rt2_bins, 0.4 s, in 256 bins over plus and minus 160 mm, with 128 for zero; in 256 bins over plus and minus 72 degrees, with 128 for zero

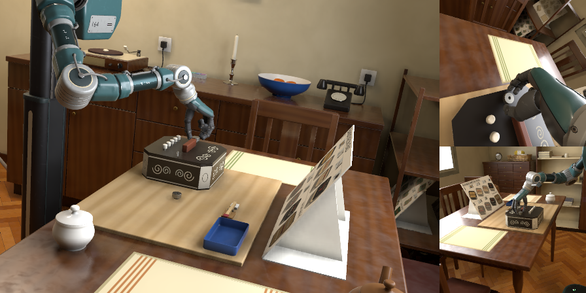R 462 81 882, -1 -1 -100, 57 82 -1, 30, tips 15 24 124, 24 70 126, 6 69 125, -10 41 66, -21 39 59. Base. Camera 1134 -1366 1321, -36 89 -28, 90 41 13

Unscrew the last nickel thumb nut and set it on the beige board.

0 128 127 125 129 127 40 201 128 132 128 128 123 129 129 126 129 128 128 128 128 128 128 128 128 128
